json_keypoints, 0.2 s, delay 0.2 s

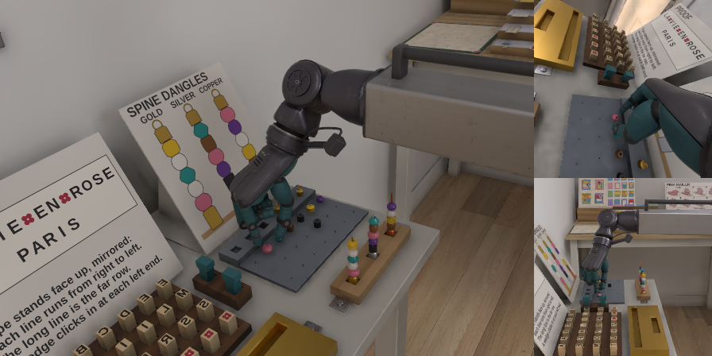R 729 364 838, -7 -4 -100, 17 98 -5, 6, tips 15 30 122, 15 66 123, 7 36 86, -8 31 78, -18 32 69. Base. Camera 186 635 1300, 76 -39 -51, -51 -85 -11
{"arm": {"points": [736.8, 368.4, 957.9, 726.7, 351.3, 838.8, 731.1, 376.9, 837.6], "thumb": [15.2, 29.7, 122.3], "index": [15.2, 65.7, 122.7], "middle": [6.5, 35.8, 86.1], "ring": [-8.3, 31.5, 77.6], "little": [-17.7, 32.3, 68.6]}, "base": [0.0, 0.0, 0.000]}

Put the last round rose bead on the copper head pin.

{"arm": {"points": [736.4, 369.7, 942.8, 726.2, 352.4, 823.8, 730.7, 378.4, 822.6], "thumb": [15.3, 29.4, 122.3], "index": [15.1, 65.8, 123.1], "middle": [6.5, 36.0, 86.4], "ring": [-8.4, 31.7, 77.8], "little": [-17.7, 32.6, 70.1]}, "base": [0.0, -0.1, 0.000]}
